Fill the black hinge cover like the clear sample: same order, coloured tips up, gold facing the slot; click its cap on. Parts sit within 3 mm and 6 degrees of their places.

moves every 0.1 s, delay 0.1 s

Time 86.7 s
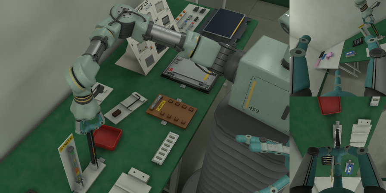C546 R454718422499600499554499416000t500495631i506503631m495504632e482653488 L561655351401511501504528596142t500582647i571459647m429459647e665684312

R500499504t500510493i486492489m515491488
R500495503t500509494i488493491m513492490
R500494501t500503496i493496494m507495493
Rt500493500i504502499m496502498
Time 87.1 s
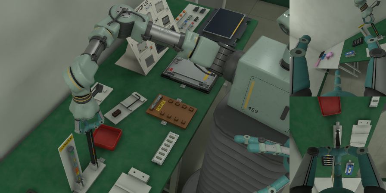C546 R453717423500600499554499416000t500494632i506503632m495503632e482652488 L560655351401511501504528596142t500582647i571459647m429459647e665684312

R501499498t500486502i511507501m488506500
R500503497t500487503m488507501
R499506496t500491501
R499505496t500497499i504502500
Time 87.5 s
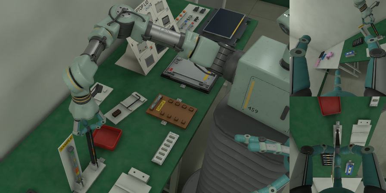C546 R453718422500600500554500416022t500480634i516509633m484509633e482653487 L560655351401511501504528596142t500582647i571459647m429459647e665684312

R500503497i502501500
hold
hold
Rt500505500i496498500m504498500
Rm505497500
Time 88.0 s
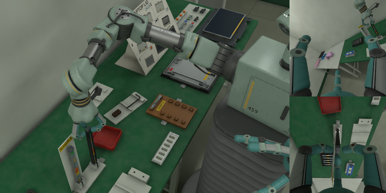C546 R453719421500600499554500416025t500480633i518510633m482510633e481653486 L560655351401511501504528596142t500582647i571459647m429459647e665684312

Rt500505500i496497500
Rt500504500i496497500m505497500
Rt500504500i496497500m505497500
Rt500499500i500500499m505497500
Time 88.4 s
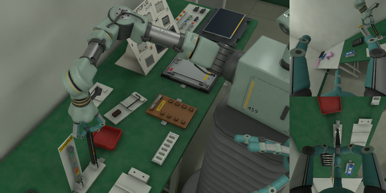C546 R453719421500600499554499416014t500485633i513508633m488507633e482653486 L560655351401511501504528596142t500582647i571459647m429459647e665684312

Ri500500499m505497499
Rm505497499
Rt500502499i498498499m502499499
Rt500503499i496498498m502499498
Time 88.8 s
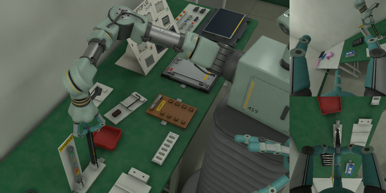C546 R453719421500600499554500416011t500484633i514508633m493504633e481653486 L560655351401511501504528596142t500582647i571459647m429459647e665684312

hold
Rt500503499
Ri497497498
R501497501
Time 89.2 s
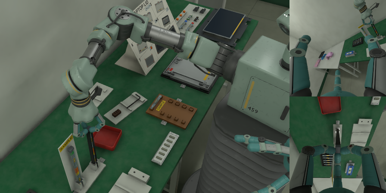C546 R453719421500600499554500416009t500485633i513508633m493504632e481653486 L560655351401511501504528596142t500582647i571459647m429459647e665684312

R501495501
R501494501
R502495500
R502496500
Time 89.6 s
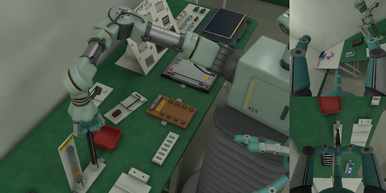C546 R453719421500600499554499416009t500485633i513508633m493504632e482652486 L560655351401511501504528596142t500582647i571459647m429459647e665684312

hold
hold
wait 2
R501499500i496497497
R501501500
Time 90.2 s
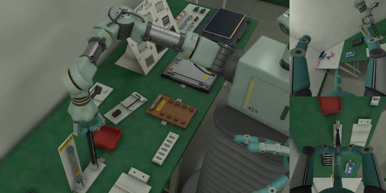C546 R453718421500600499554500416009t500485633i513508633m493504632e482652486 L560655351401511501504528596142t500582647i571459647m429459647e665684312

R501502500t500503498
R502503501t500502499i497497498
Rt500501500i499499500m501500500
R502500501t500499500i501500500m499500500
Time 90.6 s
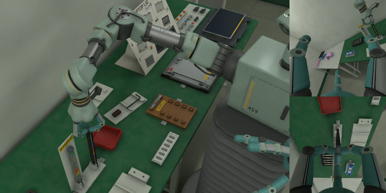C546 R453719421500600499554500416009t500486633i513509633m493504632e482653486 L560655351401511501504528596142t500582647i571459647m429459647e665684312

Rt500497500i502501500m498501500
Rt500496500i503502500m497502500
Rt500495500i504502500m496503500
Rt500498500i503501500m492505500
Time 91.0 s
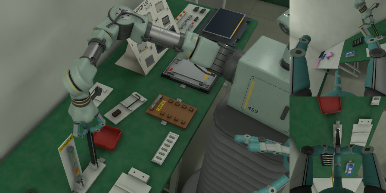C546 R453720421500600499554500416014t500482633i515510633m491505632e482653486 L560655351401511501504528596142t500582647i571459647m429459647e665684312

Ri501500500
Ri500499500
hold
Rt500496500i503501500m496502501
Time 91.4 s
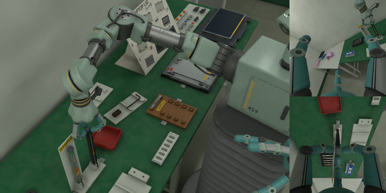C546 R453720421500600499554500416022t500481633i517510633m484509632e482653486 L560655351401511501504528596142t500582647i571459647m429459647e665684312

R501495500t500488502i510506500m489506501
R501491500t500485504i517510508m483510509
R502485501t500480512i522513514m478513514
R502479501t500481512i517510512m483510512
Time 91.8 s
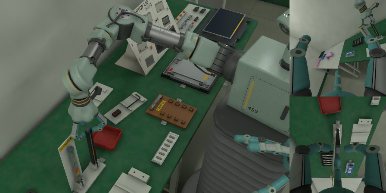C546 R453718421500600499554499416049t500468636i528517637m472516638e482652486 L560655351401511501504528596142t500582647i571459647m429459647e665684312

R503470502
R504464502500500502500
R506459504498500507500
R508457507495500513500e508490519
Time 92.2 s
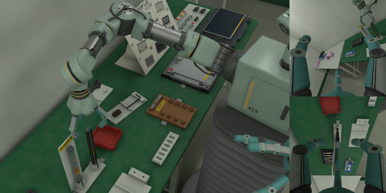C546 R453708422499600499554500416080t500452647i542524646m458524647e484646488 L560655351401511501504528596142t500582647i571459647m429459647e665684312

R511458510493500517500e510496530
R514462513493500519500e510500532
R516469515493500520500
R518475516493500520500
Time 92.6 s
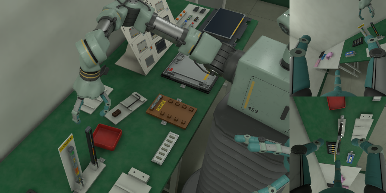C546 R456694425478597491554504416081t500452647i542524647m458524647e488646500 L560655351401511501504528596142t500582647i571459647m429459647e665684312

R519483517493500519500
R519489517493500517500
R518495516494500514500
R515498513495500511500
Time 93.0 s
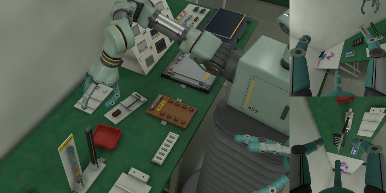C546 R462688431456588482552508415081t500452647i542524647m458524647e490653511 L560655351401511501504528596142t500582647i571459647m429459647e665684312

R511499510497500508500
R508499507499500505500
hold
R503499501500500501500
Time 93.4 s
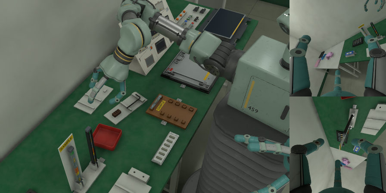C546 R465688434448583479551510415081t500452647i542524647m458524647e491657515 L560655351401511501504528596142t500582647i571459647m429459647e665684312

hold
hold
hold
hold
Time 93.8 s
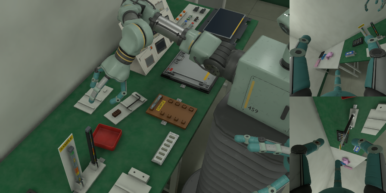C546 R465688434448582478551510415081t500452647i542524647m458524647e491657515 L560655351401511501504528596142t500582647i571459647m429459647e665684312

hold
R502499501
hold
hold
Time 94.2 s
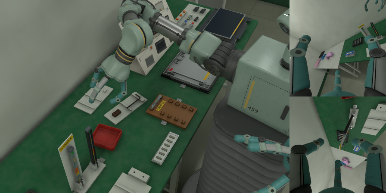C546 R465688434448582479551510415081t500452647i542524647m458524647e491657515 L560655351401511501504528596142t500582647i571459647m429459647e665684312

hold
hold
hold
hold
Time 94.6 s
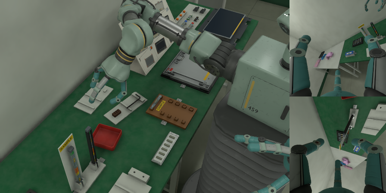C546 R465688434448582479551510415081t500452647i542524647m458524647e491657515 L560655351401511501504528596142t500582647i571459647m429459647e665684312

done
